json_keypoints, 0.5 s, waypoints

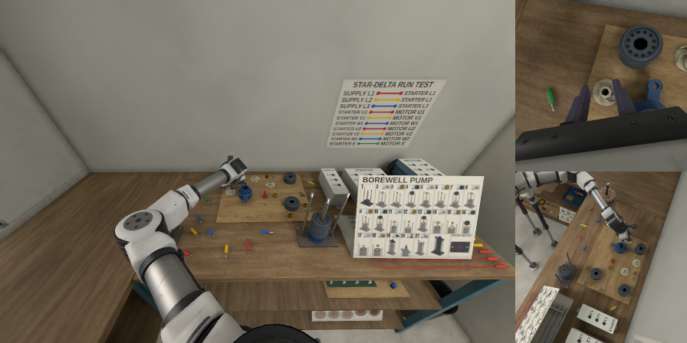R 853 317 58, 42 40 -82, 68 -74 -1, 36. Base. Camera 255 21 623, 78 19 -59, 24 -97 0
{"arm": {"points": [802.2, 269.1, 156.0, 833.6, 337.5, 58.4, 871.7, 296.0, 57.9]}, "base": [0.0, 0.0, 0.000]}

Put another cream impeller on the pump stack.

{"arm": {"points": [805.1, 267.2, 131.8, 836.5, 335.7, 34.2, 874.7, 294.2, 33.7]}, "base": [-0.2, -0.1, 0.000]}
